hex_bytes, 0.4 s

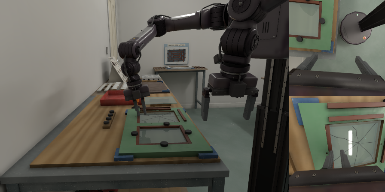R -19 278 849, 20 98 1, 98 -20 2, 20. L 229 187 529, 0 98 20, 100 0 2, 110. Camera 330, 0 23 97, 100 2 0

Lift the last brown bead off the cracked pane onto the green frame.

8007EF86A7F17F57FED208018097FE800800800001
